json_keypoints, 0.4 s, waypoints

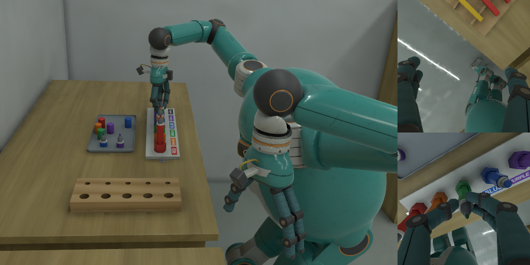R 387 -330 115, -1 -4 -100, -42 -91 4, 13, tips 0 -16 145, 12 10 145, -12 19 147. L 240 498 215, 0 0 -100, 57 -82 0, 126, tips 0 75 145, 12 -74 147, -12 -74 147. Base. Camera 434 1098 653, -12 -91 -40, -99 11 5
{"right": {"points": [387.7, -325.7, 235.1, 393.4, -315.1, 114.6, 379.7, -345.0, 115.8], "thumb": [0.0, -15.5, 144.6], "index": [11.5, 9.9, 145.0], "middle": [-11.5, 18.9, 146.9]}, "left": {"points": [239.6, 497.7, 334.7, 281.0, 437.5, 214.7, 198.1, 557.9, 214.7], "thumb": [0.0, 75.1, 145.5], "index": [11.5, -74.1, 146.5], "middle": [-11.5, -74.1, 146.5]}, "base": [0.0, 0.0, 0.000]}

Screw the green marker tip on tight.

{"right": {"points": [386.8, -325.1, 234.7, 393.6, -311.4, 114.0, 377.3, -347.4, 115.5], "thumb": [0.0, -19.5, 144.8], "index": [11.5, 14.0, 145.1], "middle": [-11.5, 23.1, 147.2]}, "left": {"points": [239.2, 497.7, 334.8, 280.7, 437.6, 214.7, 197.8, 557.9, 214.8]}, "base": [-0.1, 0.0, 0.000]}
